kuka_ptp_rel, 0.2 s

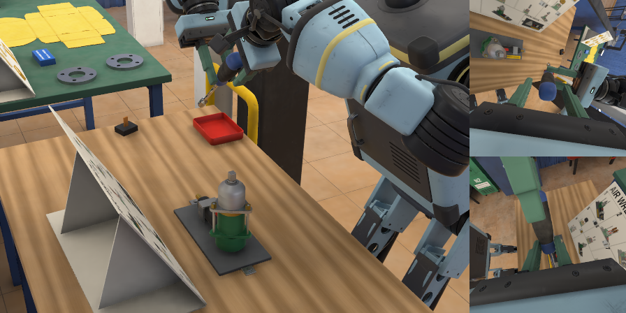R joints 110 40 -61 108 112 -76 -18, 445 -61 366, 1 68 -74, 100 -1 1, 26. L joints 127 32 -76 100 120 -67 73, 445 -10 413, 1 -69 -72, -1 -72 69, 60. Torso joints 451. Base. Camera 924 926 849, -39 -76 -51, -89 45 2

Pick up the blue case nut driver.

R: GRIP(0.1)
L: PTP_REL {A1 -1.05, A2 -1.63, A3 -1.00, A4 0.51, A5 -2.02, A6 2.01, A7 1.16}
